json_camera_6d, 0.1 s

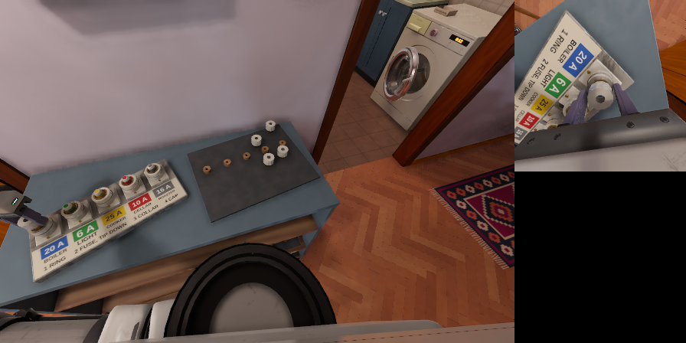R -619 136 560, 0 60 80, -100 5 -4, 48. Base. Camera 1421, 0 -60 -80
{"arm": {"position": [-0.619, 0.136, 0.560], "rotation": [0.066, 0.802, -0.594, -0.998, 0.053, -0.040], "gripper": 0.048}, "base": [0.000, 0.000, 0.000]}

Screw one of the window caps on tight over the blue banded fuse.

{"arm": {"position": [-0.619, 0.135, 0.560], "rotation": [0.388, 0.741, -0.549, -0.922, 0.311, -0.231], "gripper": 0.031}, "base": [0.000, 0.000, 0.000]}
